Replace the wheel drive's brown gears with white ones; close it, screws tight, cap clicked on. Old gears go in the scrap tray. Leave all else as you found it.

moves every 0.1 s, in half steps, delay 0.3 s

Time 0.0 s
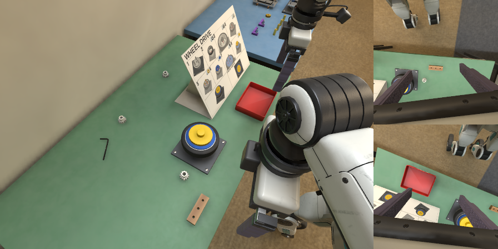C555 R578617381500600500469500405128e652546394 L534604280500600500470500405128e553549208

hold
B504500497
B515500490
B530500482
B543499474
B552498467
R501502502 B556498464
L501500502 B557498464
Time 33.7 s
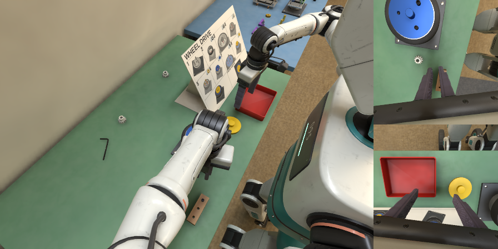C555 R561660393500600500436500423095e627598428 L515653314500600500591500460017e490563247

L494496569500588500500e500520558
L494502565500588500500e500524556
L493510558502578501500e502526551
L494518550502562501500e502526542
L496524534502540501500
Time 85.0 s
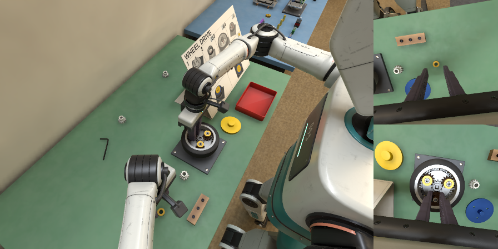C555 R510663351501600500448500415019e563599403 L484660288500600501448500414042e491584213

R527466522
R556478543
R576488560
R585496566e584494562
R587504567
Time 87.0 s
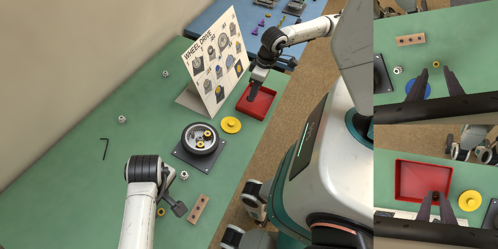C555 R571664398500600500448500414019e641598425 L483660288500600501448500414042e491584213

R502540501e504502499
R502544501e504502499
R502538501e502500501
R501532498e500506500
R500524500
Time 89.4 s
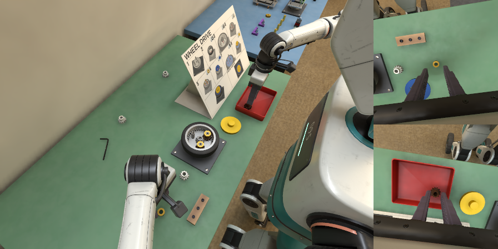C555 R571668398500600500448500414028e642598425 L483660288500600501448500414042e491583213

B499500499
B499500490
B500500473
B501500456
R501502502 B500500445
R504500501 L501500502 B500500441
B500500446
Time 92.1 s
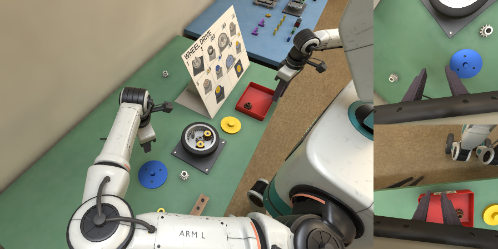C555 R599668402500600500428500430028e674598410 L463663346490599513560516421050e473585264

L452508559521418492500e507512546
L452506559524418490500
L452504557524418488500
L452504557524418488500
L452506557524420490500
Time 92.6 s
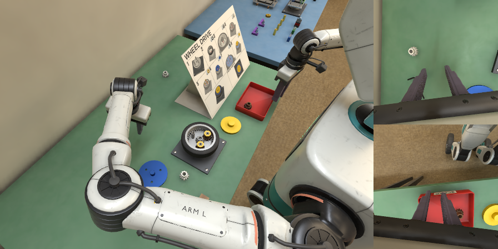C555 R599668402500600500428500430028e674598410 L449665362483597519598518493050e475588278

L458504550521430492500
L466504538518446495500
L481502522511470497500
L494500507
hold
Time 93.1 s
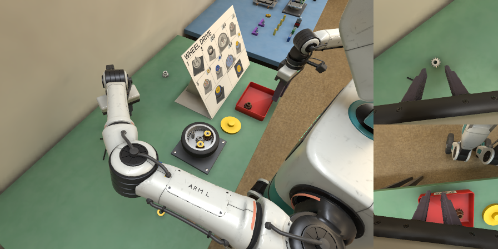C555 R599668402500600500428500430028e674598410 L437666377477594525578502562050e480593292

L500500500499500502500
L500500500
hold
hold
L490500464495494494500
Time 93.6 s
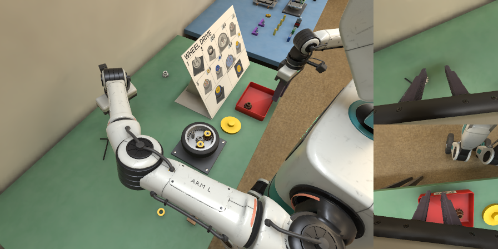C555 R599668402500600500428500430028e674598410 L435667378475593526572500569050e481593292

L479500429491490489500
L475500420491488489500
L479502429491488489500
L489502457
L498502487497498497500
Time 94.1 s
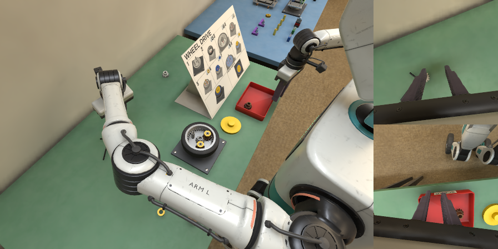C555 R599668402500600500428500430028e674598410 L432667368479596521569500573050e478592286

L501500498
hold
L500504500499500502492
L499520504499496502500
L500538508500494500500
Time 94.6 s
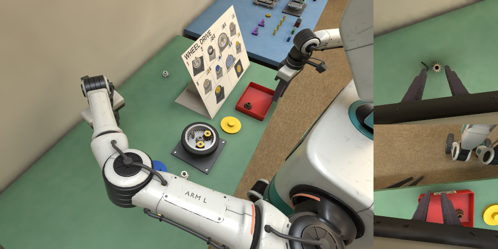C555 R599668402500600500428500430028e674598410 L430667361482597516565499576050e477592284

L500546506500496500500
L499540502
L500522500
hold
L500500500
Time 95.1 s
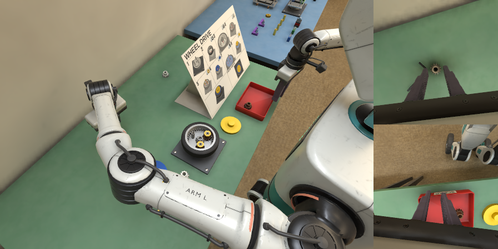C555 R599668402500600500428500430028e674598410 L430675362481597515563500578042e478597287

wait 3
L500500500500500500460
L500500500500500500460
L500500500500500500460
L500500500500500500462
hold
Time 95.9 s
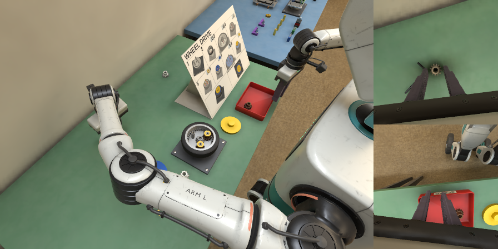C555 R599668402500600500428500430028e674598410 L430677362481597515563500578042e478597287

hold
L500492500
L500478500
L509458498
L522438496500498500500
L545434494e492452471
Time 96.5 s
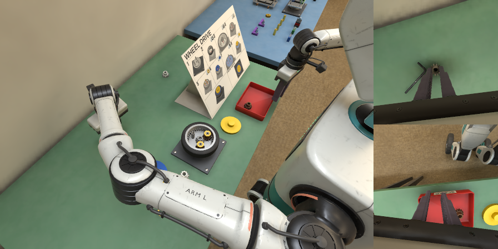C555 R599668402500600500428500430028e674598410 L430675362481597515563500578019e478596286

L576450489499496498500e493450467
L594466486499494498500e494460463
L600474485
L602478486499496498500
L602478486499494498500
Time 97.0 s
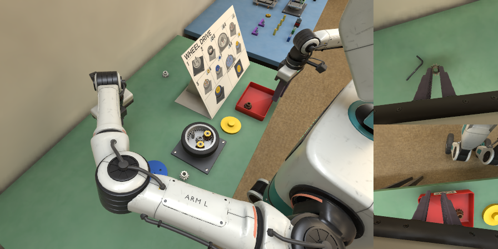C555 R599668402500600500428500430028e674598410 L443661360480597515561500579019e476584277

L602476486498494499500
L602478486499496498500
L604480486499496498500
L604484486499494498500
L606492487e512476522
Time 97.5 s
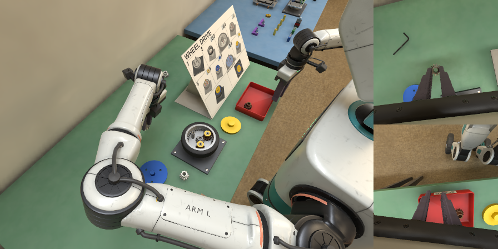C555 R599668402500600500428500430028e674598410 L471654356479597514557500582019e476577273

L606500487500496500500e516476532
L596504486500494500500e515484534
L580504490e513490533
L556504493499498498500e510494524
L524502497
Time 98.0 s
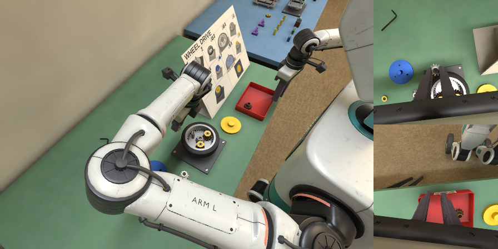C555 R599668402500600500428500430028e674598410 L500652352478597513553500585019e480571279

hold
hold
hold
L500510500
L500518500
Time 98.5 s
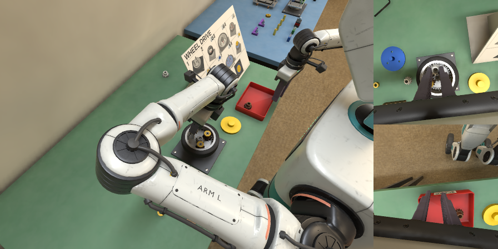C555 R599668402500600500428500430028e674598410 L509652351479597512552500585019e481570283

L500518500
L500512500
L500510500
L500510500
hold
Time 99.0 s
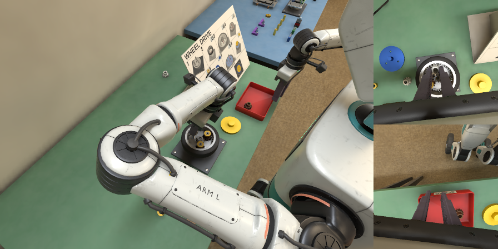C555 R599668402500600500428500430028e674598410 L509655351479597512552500585019e481572283

hold
hold
L500512500
L500524500
L500524500
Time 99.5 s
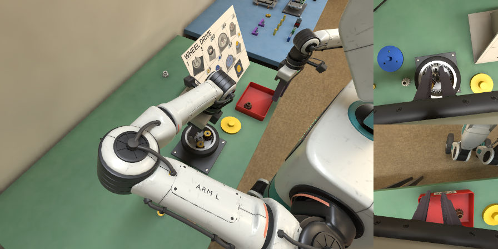C555 R599668402500600500428500430028e674598410 L509657351479597512552500585019e481573284

L500518500
L500516500
L500514500
L500508500
hold
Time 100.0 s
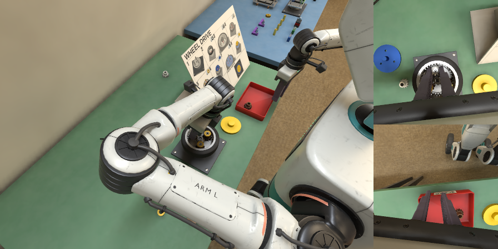C555 R599668402500600500428500430028e674598410 L509662351479597512552500585019e480576285

hold
L500500500500500500510
L500500500500500500507
hold
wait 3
L500488500
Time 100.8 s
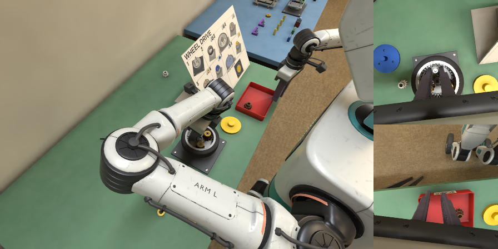C555 R599668402500600500428500430028e674598410 L509663351479597512552500585026e480576285

L500462500
L506454500498518499503
L518470501492548500500
L520486502487570500500e502492499
L516496503485578500500
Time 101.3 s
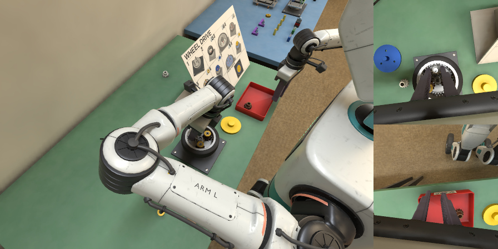C555 R599668402500600500428500430028e674598410 L510658351479597513554500584026e480573283

L513500500487582500500
L513500500490584499500
L515500500488584499500
L515500500488582499500
L515500500488582499500e500506506
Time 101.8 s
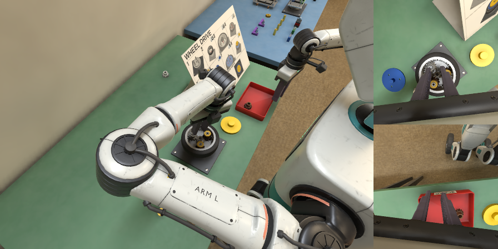C555 R599668402500600500428500430028e674598410 L514655351488598513595508529026e479574282

L513500498490584499500
L513500498489584501500
L513500498487582500500
L513500500490574499500
L511500499492560500500
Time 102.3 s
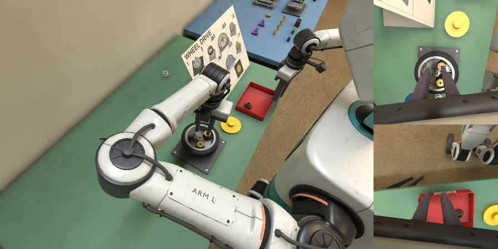C555 R599668402500600500428500430028e674598410 L518655351498600507587506451029e479577284

L507500498494540500500
L502500499498518499500
hold
hold
hold
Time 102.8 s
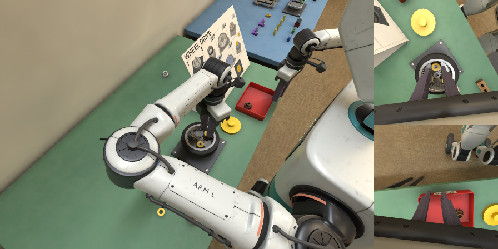C555 R599668402500600500428500430028e674598410 L521655350500600500548500412029e480579288

L500512500
L500522500
L500526500
L502526501
L502516501
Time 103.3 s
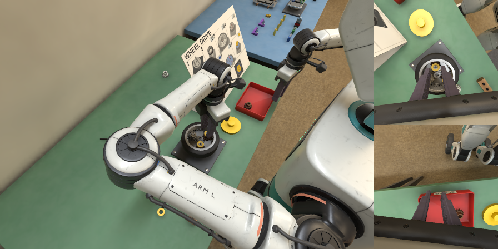C555 R599668402500600500428500430028e674598410 L521657350500600500548500412029e480580288

hold
hold
L500500500500500500471
hold
hold
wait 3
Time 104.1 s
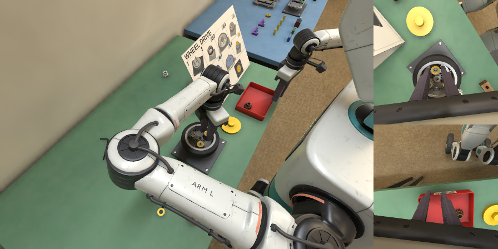C555 R599668402500600500428500430028e674598410 L521661350500600500548500412029e480582288

hold
hold
L500484500e502484499
L498470499500494500500
L487472500500470500500
L479484500500444500500
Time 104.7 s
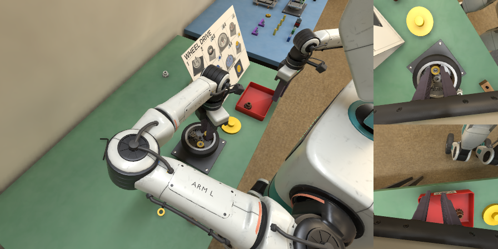C555 R599668402500600500428500430028e674598410 L521660351500600500548500412023e480581288

L481494501500428500500
L487498500500420500500
L489500501500416500500
L487500500500416500500e502486494
L487500500500416500500e504482495
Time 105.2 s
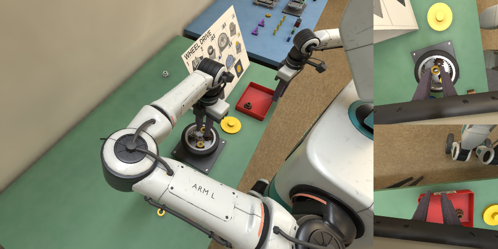C555 R599668402500600500428500430028e674598410 L517655351500600500586500449023e480578286

L487500500500416500500
L487500500500414500500
L487500500500414500500
L485500500500416500500
L485502500500418500500
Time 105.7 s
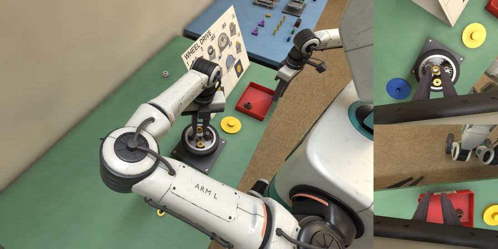C555 R599668402500600500428500430028e674598410 L513656351500600500596500529023e480575285

L487502500500432500500
L489500501499448502500
L494500500499470502500
L498500499
hold
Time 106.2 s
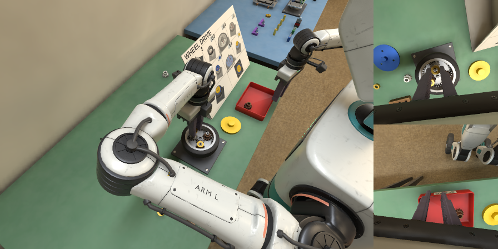C555 R599668402500600500428500430028e674598410 L510656351500600500555500583023e480573283

hold
L500508500
L500516500e499502502
L502518501e499502502
L502512501e499502502
L500512500
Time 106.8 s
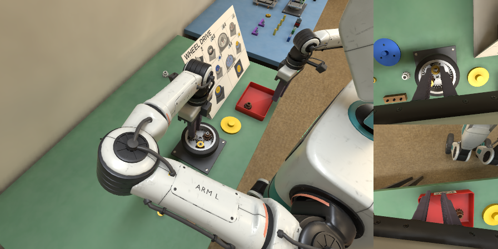C555 R599668402500600500428500430028e674598410 L510658351500600500552500586023e480573284

L500512500
L500508500
hold
hold
L500500500501500498510
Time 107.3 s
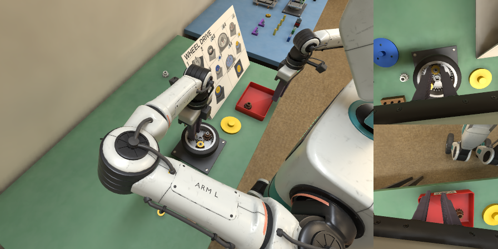C555 R599668402500600500428500430028e674598410 L510661351500600500552500586023e480574284

L500500500501500498506
hold
hold
R497500497500502500500 L500498500
R475494484500516500500 L500484500
R451488469500534500500 L492472498499500502521
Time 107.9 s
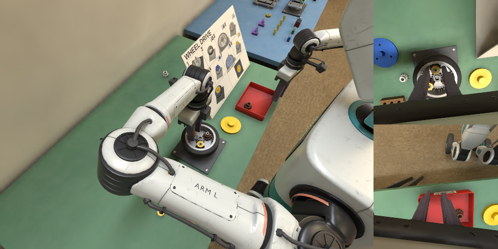C555 R599668402500600500428500430028e674598410 L510661351501600500552500585029e480574284

R432484455500546500500 L464472481501502502500
R419482447500554500500 L432480461503502503500
R416482444500558500500 L413490448503502503500
R416482444500558500500 L408498444503504505500
R416480446500558500500e382494512 L407502446503504505500
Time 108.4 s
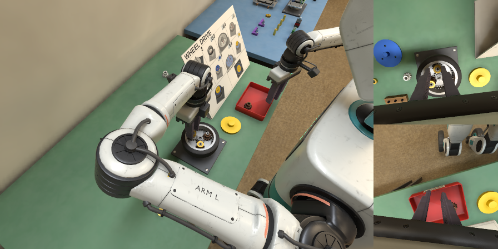C555 R587665394500600500412500453028e655600418 L504655348499600501553500585043e478573276

R416480446499558502500e385488500 L407506446503504505500
R416482444499558502500e390492491 L405510445503504505500
R418484445499556502500e396490484 L405514445502504507500
R416482446499556502500e399488475 L405514445502504507500e503518438
R416482446499558502500 L407512446503504505500e505512447
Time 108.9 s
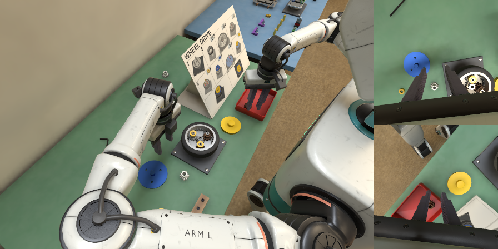C555 R564660379501600500400501507028e622599420 L479656333495600505556499583050e475577254

R416484444499558502500 L407512448505504506500
R416490444499556502500 L405514447504504507500
R414496444499556502500 L405514445502504507500
R418500447501554502500 L407514446503504505500
R428502454501548502500 L407514448503504505500
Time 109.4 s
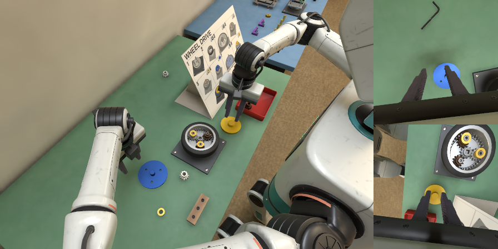C555 R540655363501600500419501558028e594596410 L452659318491599509559498581050e476582238

R442502464499538502500 L407512448502504507500
R468502482499520502500 L407512446504502507500e504506487
R491500495 L407512446504502507500
R500500500 L407512448504504507500
R500500500499500502500 L411514449502504507500
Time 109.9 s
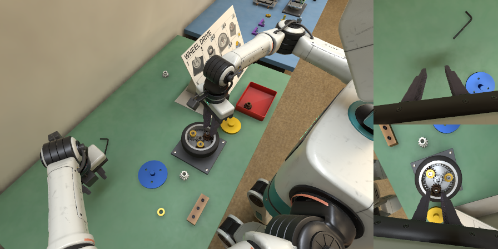C555 R521655351501600500451501587028e579595397 L426663303487598512562499578050e477587233

L425512457503504505500
L444506469
L469502485
L490500497499500504500
hold
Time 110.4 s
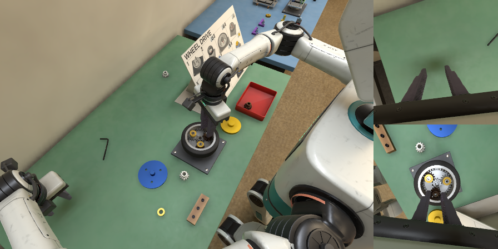C555 R521655350500600500452500588028e579595398 L403667289483597516565499576050e475590237

hold
R499512502
R499522502
R500526500
R500526500
